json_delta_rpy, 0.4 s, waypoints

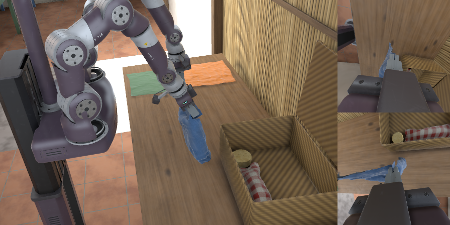R 429 -36 305, 43 16 -89, 8 -99 -15, 3. L 426 183 306, 8 0 -100, 100 0 8, 2. Base. Camera 204 -1091 1011, 10 83 -54, 98 -17 -8

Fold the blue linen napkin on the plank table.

{"right": {"position": {"x": 16.1, "y": -0.4, "z": -1.9}, "rotation": {"roll": -1.6, "pitch": -9.3, "yaw": -1.2}, "grip": 0.06}, "left": {"position": {"x": 18.5, "y": -0.1, "z": -1.4}, "rotation": {"roll": -0.1, "pitch": -1.4, "yaw": -0.4}, "grip": 0.00}, "base": {"forward": 0.1, "left": 0.0, "turn_left": 0.0}}
